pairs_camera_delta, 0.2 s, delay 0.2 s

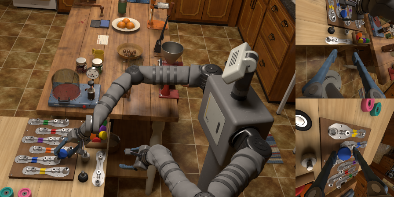R -407 261 1680, -64 58 50, -73 -26 -63, 56. L -97 272 1560, -58 18 79, 30 -86 42, 53. Camera 1346, 9 -76 -65

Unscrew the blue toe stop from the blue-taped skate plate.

R: position x=+0 y=+0 z=+0 rotation rx=+20.3 ry=-18.9 rz=-15.6 grip=-19
